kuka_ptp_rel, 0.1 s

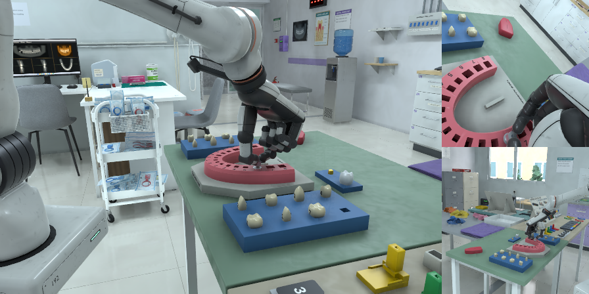R joints -4 5 109 17 56 -78, 570 141 57, -7 -4 -100, 65 76 -8, 1, tips 25 50 154, 26 80 156, 9 64 89, -14 61 79, -31 59 72. Torso joints 355. Base. Camera 571 -543 301, -12 95 -28, 99 12 -2

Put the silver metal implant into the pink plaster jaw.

PTP_REL {A1 -1.18, A2 -1.46, A3 1.66, A4 -2.76, A5 -3.95, A6 10.08}
GRIP(0.0)
